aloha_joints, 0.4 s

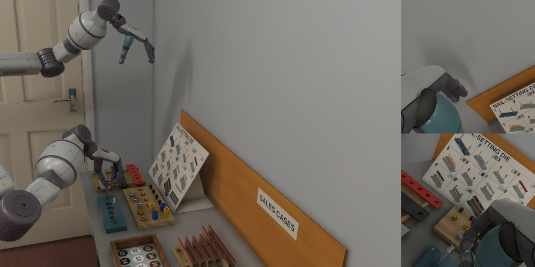R joints 42 42 -50 123 19 -81 56, 592 -126 131, 4 0 -100, 100 4 4, 16, tips 21 40 153, 34 76 154, 9 77 154. L joints 93 29 -47 90 50 -103 41, 800 131 587, 0 0 -100, -100 0 0, 119, tips 22 14 152, 30 -130 154, 6 -130 154. Torso joints 546. Base. Camera 236 -1608 888, 44 83 -34, 89 -45 5
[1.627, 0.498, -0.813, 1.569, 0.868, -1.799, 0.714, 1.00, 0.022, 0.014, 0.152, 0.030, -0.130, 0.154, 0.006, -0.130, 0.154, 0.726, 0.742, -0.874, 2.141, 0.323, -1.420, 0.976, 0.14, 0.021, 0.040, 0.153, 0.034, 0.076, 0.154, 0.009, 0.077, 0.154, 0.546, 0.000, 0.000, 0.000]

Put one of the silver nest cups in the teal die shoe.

[1.625, 0.498, -0.814, 1.568, 0.867, -1.799, 0.713, 1.00, 0.022, 0.014, 0.152, 0.030, -0.130, 0.154, 0.006, -0.130, 0.154, 0.651, 0.748, -0.914, 2.073, 0.240, -1.303, 1.002, 0.01, 0.022, 0.052, 0.149, 0.032, 0.070, 0.152, 0.009, 0.071, 0.152, 0.547, 0.000, 0.000, 0.000]
